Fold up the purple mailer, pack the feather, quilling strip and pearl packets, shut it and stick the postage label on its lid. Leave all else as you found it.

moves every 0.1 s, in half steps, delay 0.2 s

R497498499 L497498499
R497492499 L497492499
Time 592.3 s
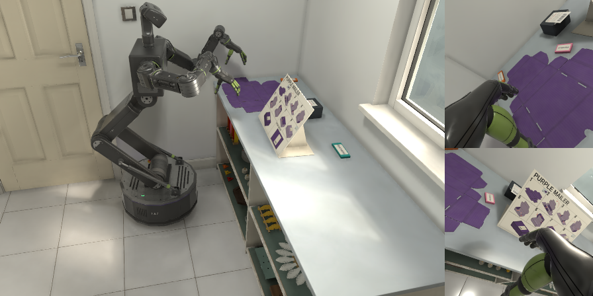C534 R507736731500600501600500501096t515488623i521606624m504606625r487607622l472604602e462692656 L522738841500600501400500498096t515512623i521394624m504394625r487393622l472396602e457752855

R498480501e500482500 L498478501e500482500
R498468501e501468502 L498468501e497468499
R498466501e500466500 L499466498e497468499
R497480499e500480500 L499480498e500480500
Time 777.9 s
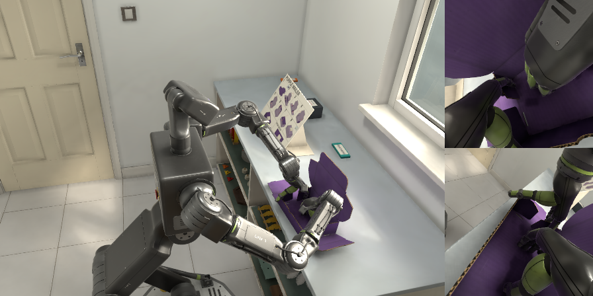C534 R590781533507600503470499595072t515504624i521591625m504591625r487592622l473592608e554740451 L575777561470595505415476453096t512527614i524381615m500378615r487383616l472386595e525699606

hold
Lt502496502i497503502m504503502r500502501l500501501
Lt502495502i497504502m504504503r500502501l500501501
hold
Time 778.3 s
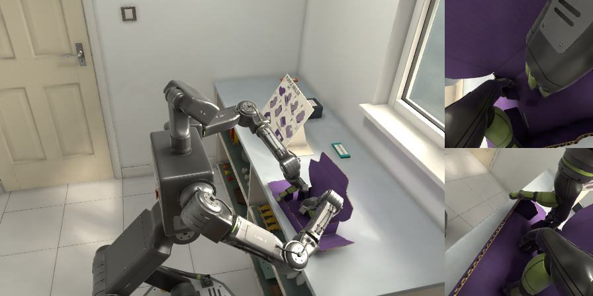C534 R590781533507600503470499595072t515504624i521591625m504591625r487592622l473592608e554740451 L575777561470595505415476453096t513524616i524382617m500380616r487385617l472389597e525699606

Lt502496502i497504502r501502501l500502502
Lt502497502i497504502m504503502
R502510495t500502500i500497500m500497500r500497500l500499500 Lt502497502i497505502m504503502r500502501l500502501
R502496492500500504500t501507500i500494500m500496500
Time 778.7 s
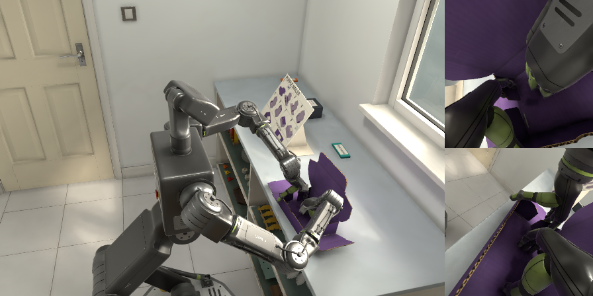C534 R590781533507600503470499595072t515504624i521591625m504591625r487592622l473592608e554740451 L575777561470595505415476453096t513521617i525383618m500382618r487387618l472390598e525699606

R506480490505500509500t501514500i500490501m500494500r500495500l500498501 Lt503496502m504503502r500502501l500501501
R508464489509500509500t502524498i499485500m500491499
R506458490509500509500t501520497i499487499m500490499r500495500l499498500
R503458489512500509500t499492500i500504499m500499500r500497500l499500500
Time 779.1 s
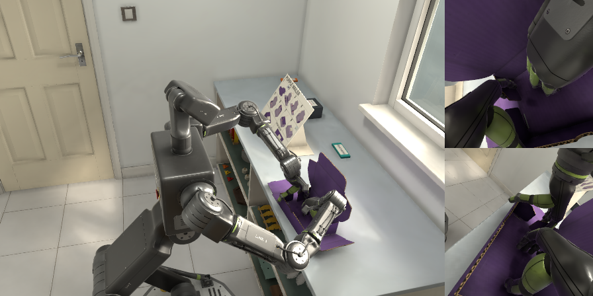C534 R591778532502600505470496595056t516514624i521583626m504586625r488588622l473588609e554739451 L575777561470595505415476453096t512520618i525385618m500385620r487390619l472391599e525699606

R505460488515500510500t499486501i501506500m500501501r500495500l499498500
R507460483514500509500r500497500
R509458475514500509500t500499500i500498500m500497500r500496500l501494500
R512456464513500507500m500497500r500497500
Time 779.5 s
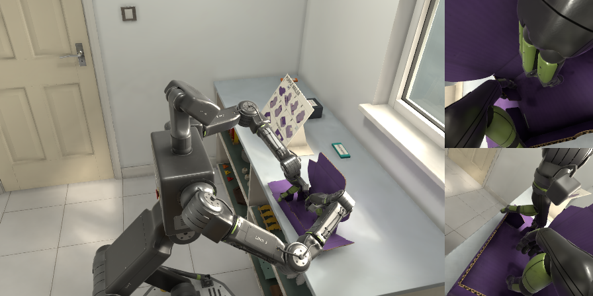C534 R592769529496599515470485594052t515514624i521581625m504582625r488583622l472586610e554738448 L575777561470595505415475453096t513518619i525385618m500385620r487390620l472392600e525699606

R515458451510500506500
R519462433509500504500
R522470418509500504500
R523480408508500502500
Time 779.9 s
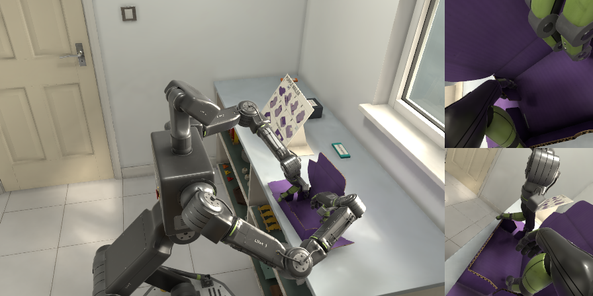C534 R595760520491597524471475592049t515515624i521579625m504579625r488580622l473581610e554736443 L575777561470595505415475453096t513517619i525385618m500385620r487390620l472392600e525699606

R522488406507500501500t500498500i500502500m500502500r500502500l500502500e489486449
R524494410507500501500
R524500414508500502500
R522504415508500502500 L495512498
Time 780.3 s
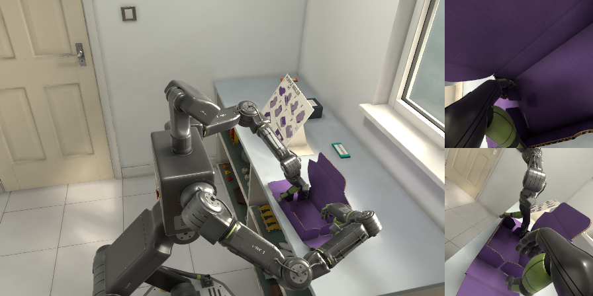C534 R600756500491595530472469591051t515514624i521580625m504580625r488580622l473583610e552734432 L575777561470595505415475453096t513517619i525385618m500385620r487390620l472392600e525699606

R524504414506500503500t500497500i500503500m500503500r500503500l500503500
R525502416506500503500
R523508424508500502500t500499500i500500501m500501500r500501500l500500499
R514534449508500502500t500501500m500499500r500499500l500499500
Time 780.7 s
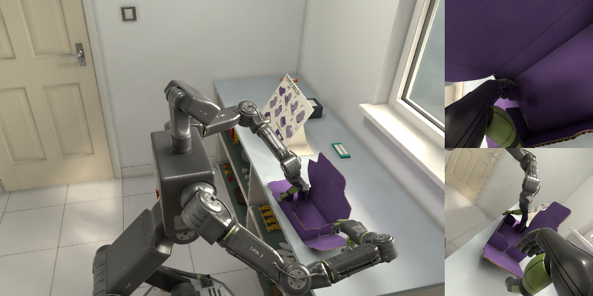C534 R605756481489593536472462588056t515512624i521582625m504582625r488583622l473585610e551732426 L575777561470595505415475453096t513517619i525385618m500385620r487390620l472392600e525699606

R506558477509500504500t500502500i500499500m500499500r500497500l500497500
R499564494506498503500t500508500i500497500m500499500
R497554506505500502500t500504500i500497500m500496500r500496500l500497500
R491538525505500502500t500510499i500494499l500498500
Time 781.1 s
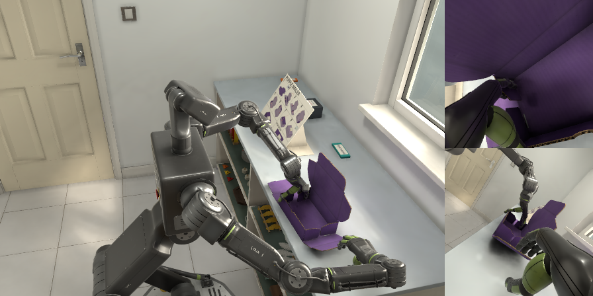C534 R608765472486589543473455585055t515512624i521581625m504582625r488582622l473583609e551731427 L575777561470595505415475453096t513517619i525385618m500385620r487390620l472392600e525699606

R487522539t500499500i500499500m500499500
R490510528m500499500
Rm500504501 Lt502498501i496505503m504502501r500501501l500501501
R498502508498500501500m500505501
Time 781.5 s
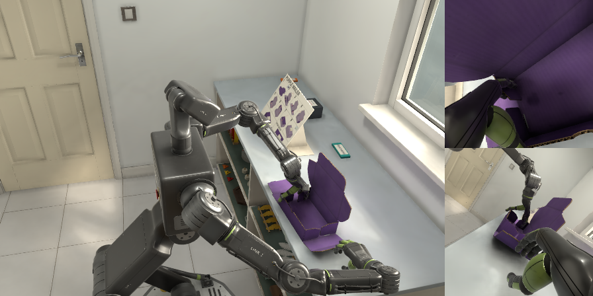C534 R606772476486587547474451583043t515518624i521578625m504575624r488579622l473581609e551735430 L575777561470595505415475453096t513517619i525384618m500385620r487390620l472392600e525699606

R497502506
Rm500505502
Rm500505502
Rm500505501
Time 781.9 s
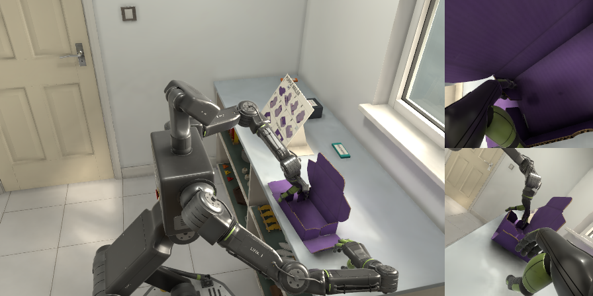C534 R606772477486587547474451583047t515516624i521578626m504576625r488579622l473581609e551736431 L575777561470595505415475453096t513516620i525384619m500386620r487391621l472393601e525699606

hold
hold
hold
R504486491497506499500
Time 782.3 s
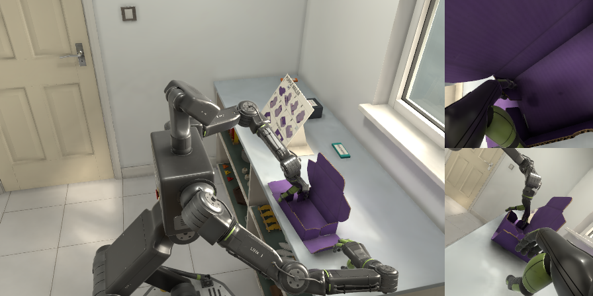C534 R606773477486587547474451583048t515515624i521578626m504579626r488579622l473581609e551736431 L575777561470595505415475453096t513516620i525384619m500386621r487391621l472393601e525699606

R508472482498512501500t500496500i500504500m500506500r500504500l500504500e490492469
R508468485500512500500
R503470494502508499500t500494501i500505500m500504500r500506500l500505500
R502474499503504501500m500501500
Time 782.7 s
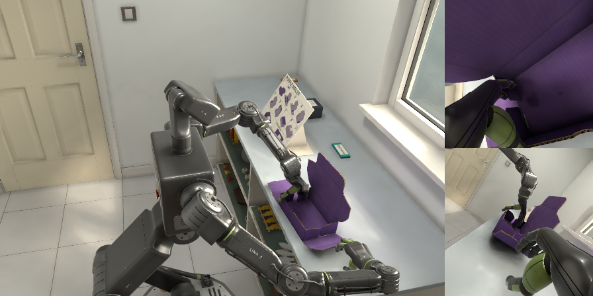C534 R607769475488587547479451585054t515514624i521581626m504583626r488581622l472584610e550735428 L575777561470595505415475453096t513516620i525384619m500386621r487391621l472393601e525699606

R501476502503502501500t500495500i500505500m500502500r500505500l500504499
R499478503504502500500l500502500
R499484503505504502500t500495500i500505500m500504500r500505500l501502500
R497492504508502502500l500502499
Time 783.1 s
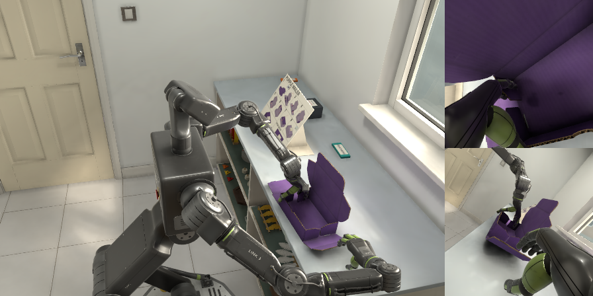C534 R608764474489586550481449584064t515508625i521586626m504586626r488587622l472588609e549734425 L575777561470595505415475453096t513516620i525384619m500386621r487391621l472393601e525699606

R498500505508500502500t500495500i500505500m500505500r500505500l500505498
R497504506508500502500
R497502506510500501500t500495500i500505500m500505500r500505500l499507497
R498504505510500501500
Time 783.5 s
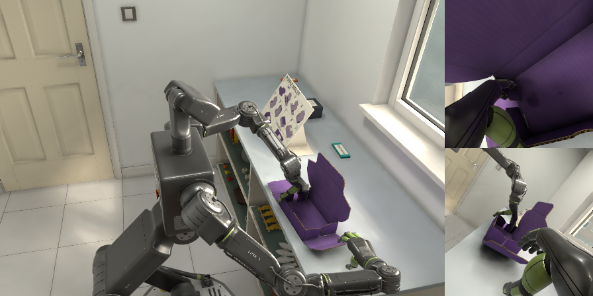C534 R608763475489583555483444581074t515502625i521592626m504591626r487592622l473591609e548735425 L575777561470595505415475453096t513516620i525384619m500386621r487391621l472393601e525699606

R498504505508500502500t500495500i500505500m500505500r500505500l499506497
R497504506508500502500
R497504506510500501500t500495500i500504500m500505500r500505500l500507497
R496508509507500501500
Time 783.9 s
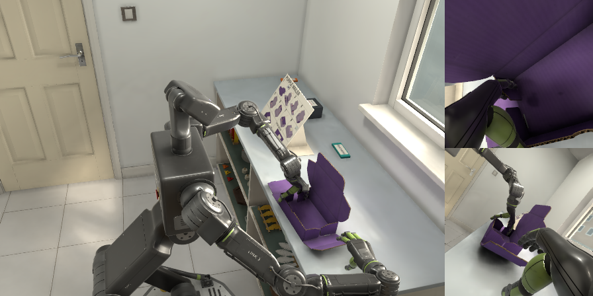C534 R607764476487579560484438577086t515496625i521598626m504597626r487598622l473594607e548737426 L575777561470595505415475453096t513516620i525384619m500386621r487391621l472393601e525699606

R497512511507500501500t500496499i500504499m500505499r500505500l499507497
R495512512508500502500
R495512512508500502500t500496499i500505499m500505500r500505500l499504498
R495514512505500502500
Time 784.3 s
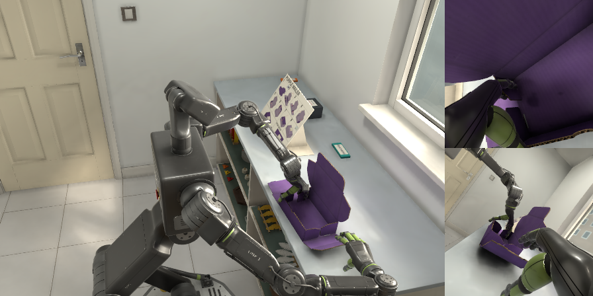C534 R607766478487574565485433573095t515492624i521602625m504602625r487603622l472601604e548738428 L575777561470595505415475453096t513516620i525384619m500386621r487391621l472393601e525699606

R495514516505498502500
R488512532504492500500
R481510544502486499500
R486506533
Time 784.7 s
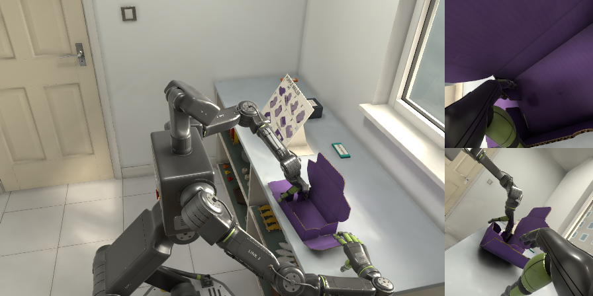C534 R606769482485571569485429569096t515488623i521606624m504606625r487607622l471604603e548740432 L575777561470595505415475453096t513516620i525384619m500386621r487391621l472393601e525699606

hold
hold
hold
hold
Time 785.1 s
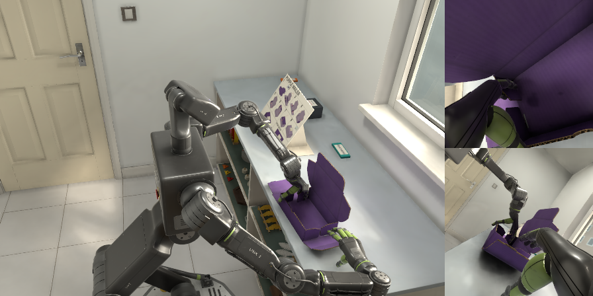C534 R604770487481571568481429568096t515488623i521606624m504606625r487607622l471604602e549741435 L575777561470595505415475453096t513516620i525385619m500386621r487391621l472393601e525699606

hold
R500494491t500502501i500496502r500497500l501499501
R500490484498502501500t500508502i500491502m500498500r500494500l501497502
R503486480t500504501i500496501m500495500r500496500
R503486480497502499500t500504501i500499500r500496500l500497501
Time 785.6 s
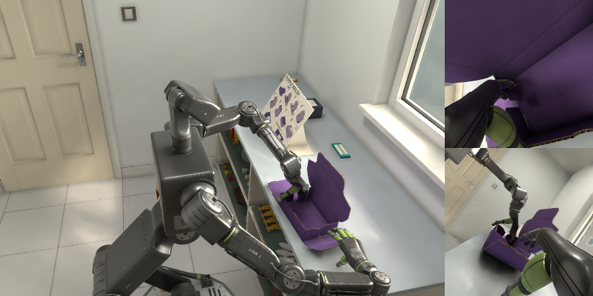C534 R604770486481571568481429568096t515489623i521605624m504606625r487606622l472604603e549741435 L575777561470595505415475453096t513516620i525385619m500386621r487391621l472393601e525699606

R503486480497504499500m500495500r500497500l500498501
R501488481t500503500i500503498m500495500r500496500l500497501
R501490481500502500500i500504498m500495500r500496500
R504492482500504500500t500502499i500498498m500495500r500496500l499498501
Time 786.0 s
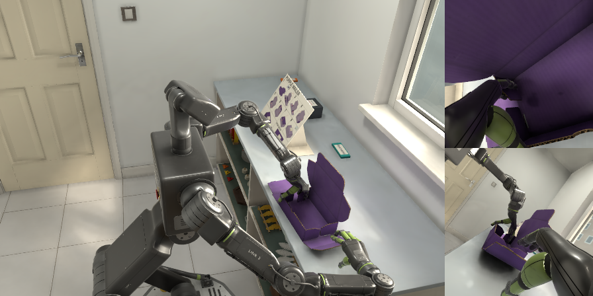C534 R604767482483572567483431570088t515495625i521595627m504601625r487600622l473598606e548740431 L575777561470595505415475453096t513516620i525384619m500386621r487391621l472393601e525699606

R504494482t500503500i500500499m500496500r500496500
R503496485500502500500t500504500i500509498m500495500r500496500l499499500
R503496485499504498500t500504500m500496500r500496500
R503496485t500504500m500495500r500496500l500497501
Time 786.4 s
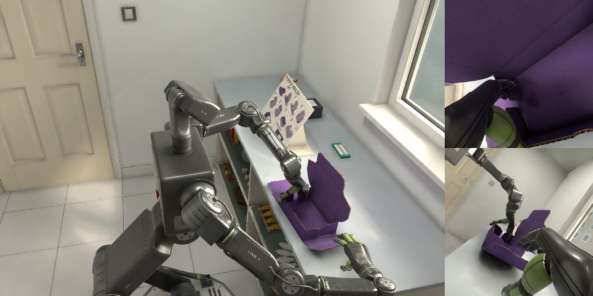C534 R605766477484572568484430570081t515498625i521593626m504594625r487595622l472593608e548739429 L575777561470595505415475453096t513516620i525384619m500386621r487391621l472393601e525699606

R504494482500502500500t500503500r500496500
R505494484500504500500t500504500m500495500r500496500l500499500
R503500489r500496500
R499508494500502500500t500503500m500495500r500495500l500499499
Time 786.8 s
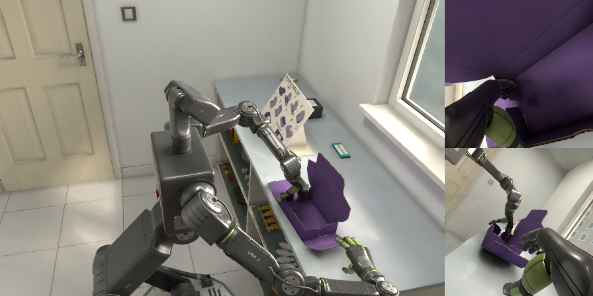C534 R606765473486572568486431571078t515503625i521604625m504589625r488590622l473588610e548738428 L575777561470595505415475453096t513516620i525384619m500387621r487391621l472393601e525699606

R499512498t500503500r500496500l499501499
R498516501500502500500t500503500m500495500r500495500l499502499
R497518504t500503500r500496500l499503498
R498522505t500509500m500495500r500495500l499508498
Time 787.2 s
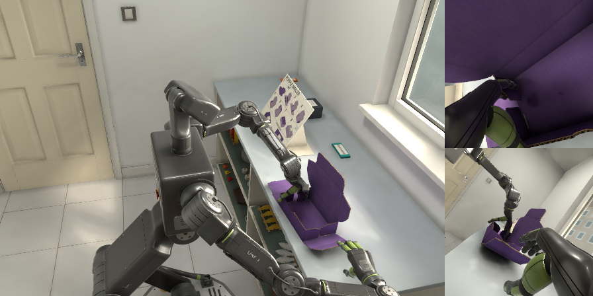C534 R607767471487572568487431571072t515507625i521604625m504583625r488584622l474583611e548738428 L575777561470595505415475453096t513516620i525384619m500386621r487391621l472393601e525699606

R496526514t501509499i500491502m500498499r500504500
R493526522500498500500t500502500i500493501m500498500r500498500l499503499
R491518530500496500500t500502500i500488500l500491500
R490506533498494501500i500491499l500491500e497502506
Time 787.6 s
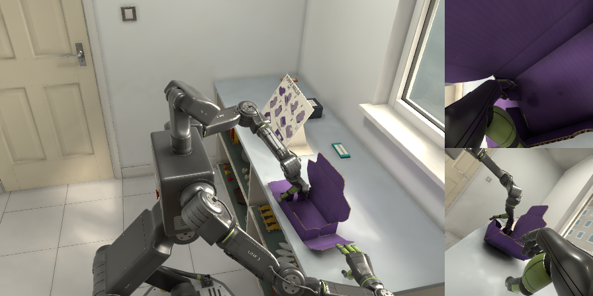C534 R607772473488572568487430571060t515515624i521602625m504578625r488580622l473588609e548739430 L575777561470595505415475453096t513516620i525384619m500387621r487391621l472393601e525699606

R493502524i500491499l500498499
R496498514i501488500l500499499
R493488517502498499500t501512498i501494500m500496499l500499500
R491478525504494500500t502528493i500488499m500493498
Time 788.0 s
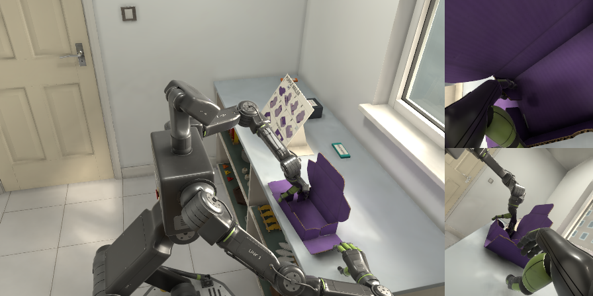C534 R605774478485572568486430570051t515516624i520586625m504578625r488578622l473581609e549740432 L575777561470595505415475453096t513516620i525384619m500387621r487391621l472393601e525699606

R491474530505492502500t500497500i501497500m500503500
R491474534505494502500i501499501m500507502
R489476538504494500500m500510503
R489480538504492500500m500508503
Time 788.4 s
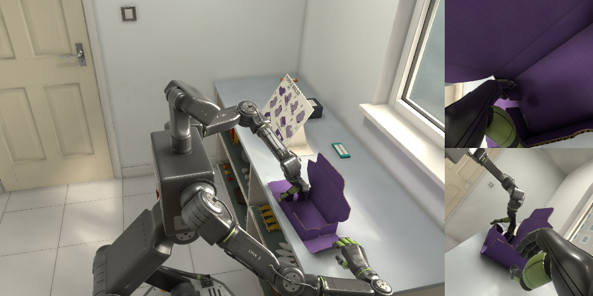C534 R604770482483569570484428567025t516533621i520576624m504570623r488578622l473580609e548740433 L575777561470595505415475453096t513516620i525384619m500387621r487391621l472393601e525699606

R489484538505494502500m500507502
R488486541505494502500i500496500
R486490542504494503500m499504500
R485492540504496503500
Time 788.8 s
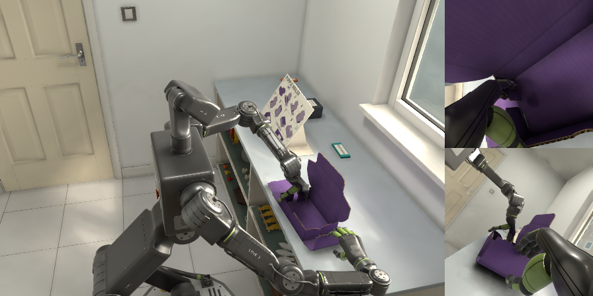C534 R602765489479566572482425563047t515517624i521580626m504578626r488578622l473580609e548742435 L575777561470595505415475453096t513516620i525384619m500387621r487391621l472393601e525699606

R485494540i500495499
R486494537503500501500i500494499m500502500
R492496523
Ri500498499
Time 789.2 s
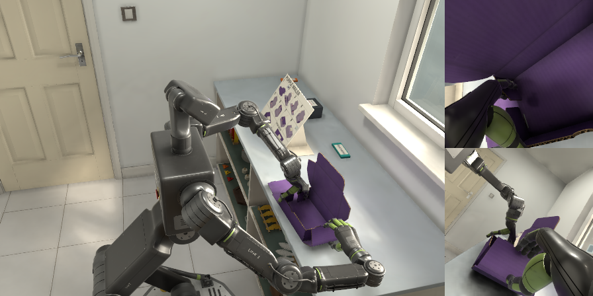C534 R599764498476564573481423561048t515516624i521579626m503579625r488578622l473580609e547744438 L575777561470595505415475453096t513516620i525384619m500387621r487391621l472393601e525699606

Ri500502500m500499500
Rm500498500
R498500501m500497500
R500512500504500500500i500501500
R502522499508500502500m501497500
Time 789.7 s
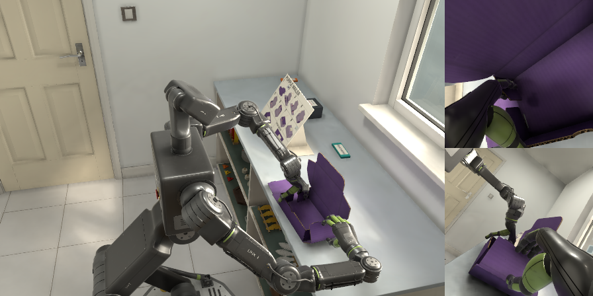C534 R599763501476563574481422560047t515516624i521576625m504581625r488578622l473580609e547746438 L575777561470595505415475453096t513516620i525384619m500387621r487391621l472393601e525699606

R499520507508500502500
R492512515505500502500
R490506524505500502500m500498500
R489500526m500498500
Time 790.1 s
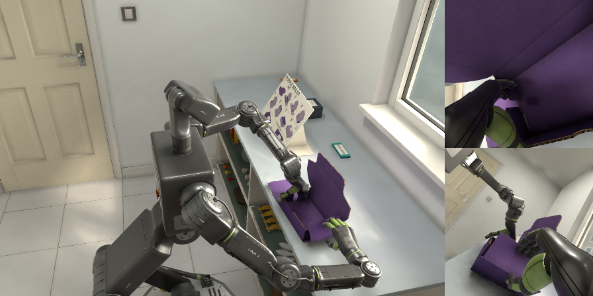C534 R599767501476559577482419556046t515516624i521577625m504578625r488578622l473580609e547746441 L575777561470595505415475453096t513516620i525384619m500387621r487391621l472393601e525699606

R492492527m500498500
R492488527e496504497
R490488528496500500500
R489490526492500498500i500501500r500496500l500496500
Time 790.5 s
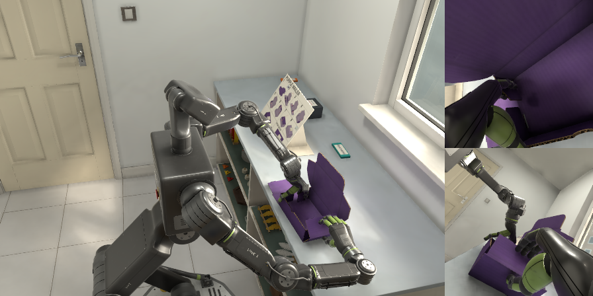C534 R597767506475556579483417554046t515516624i521577625m504577625r488578622l473580609e546748443 L575777561470595505415475453096t513516620i525384619m500387621r487391621l472393601e525699606

R488494529488500495500t500508499i500497500m500497499r500494500l500494500
R489496526486500494500
R492498515489500497500i500497500r500497500
R495498507t501507500i500498500r500497500l500498500
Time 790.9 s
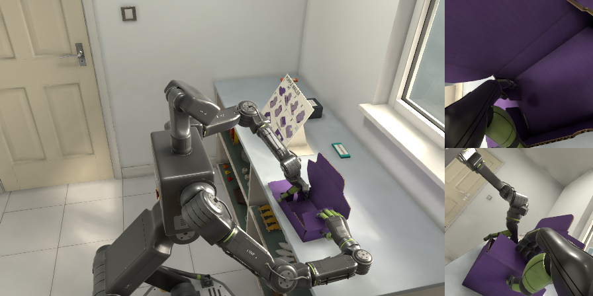C534 R595765512476561575481421559045t515517624i521577625m504577625r488575622l472576609e545749442 L575777561470595505415475453096t513516620i525384619m500387621r487391621l472393601e525699606

R497498506m500499500
hold
hold
hold
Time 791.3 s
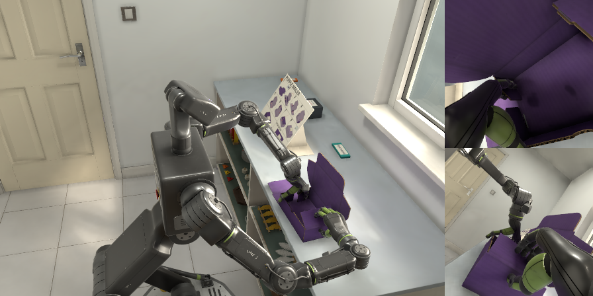C534 R594765513477566572480425563041t515518624i521573625m504575625r488571622l472573609e544749441 L575777561470595505415475453096t513516620i525384619m500387621r487391621l472393601e525699606

hold
Rt501506499
Rt501504499
Ri500501500
Rt501503500
Rt501504500
Rt501506500i500499500
Rt501507499 Lm503501501
R499498503 Lt501500500m503500500r500498499l500499499
R500498500 Lt501504499i497501500m503498499r500494496l500495496
R501498502t501505500 Lt500506498i497499499m503497498r500493495l500493495
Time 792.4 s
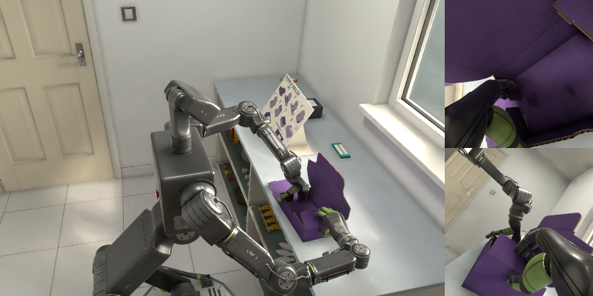C534 R595765513477566572480425563041t515518624i521573625m504575625r488570622l472572609e545749441 L575777561470595505415475453096t513516620i525384619m499387621r487391621l472393601e525699606

Rt500503500i500501500 Lt500505498i496499499m503497499l500494495
Rt500502500 Lt500504498m504498499r501496498
Rt500502500m500498500r500499500l500498500 Lt502502499i495502500
Lt502500500i494502501m505501501
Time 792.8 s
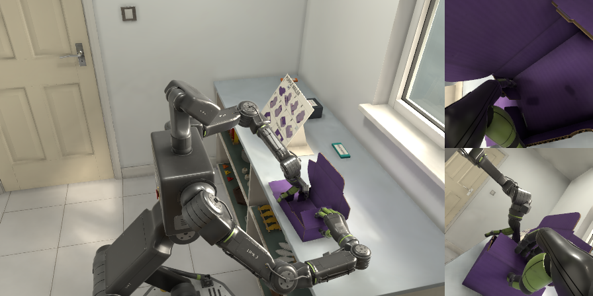C534 R595765513477565572480424562039t515520624i521573625m504575625r488570622l472572609e545749441 L575777561470595505415475453096t513522617i525382617m499382618r487385616l472387596e525700605

Rt500502500l500499500 Lt502499500i493503501m506502501
Rt500501500 Li493503501
Li492504501m507502501
Rm500500501 Li491504501m507502501
Lm508502501
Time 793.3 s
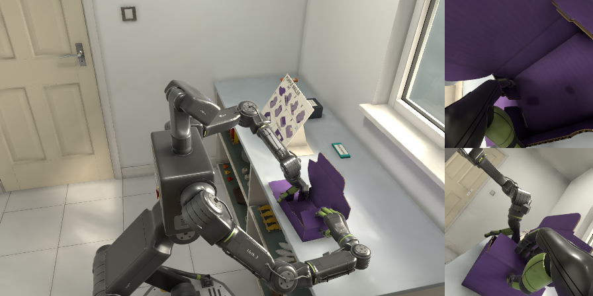C534 R595765513477565572480424562040t516519624i521574625m504574625r488569622l472571609e545749441 L575777561470595505415476453096t515523617i525382617m500382618r487383616l472388597e525700605

R498498501497500499500t499501500 Li490504501m508503501
R498500505488500495500 L495508498500502509500m509503501
R498502508478500493500 Li489505501
R499504510473500492500 Li488505501m510502501
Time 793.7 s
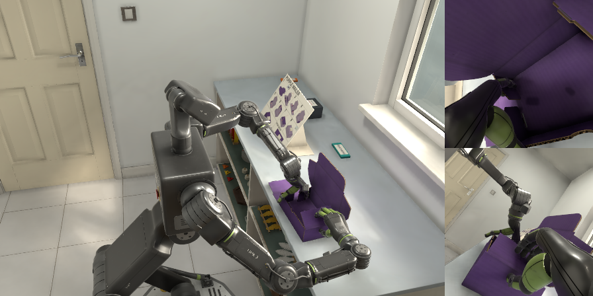C534 R595765513477567571480426564040t516519624i521574625m504573625r488569622l472571609e545749441 L575777561470595504415476453096t515523617i525382617m500383618r487383616l472388597e525700606

R499506510472500490500i500501500 Lm511502502
R499506510472500490500 Li487506502
R499506510473500492500 Li486506502m512503502
R498510508473500492500
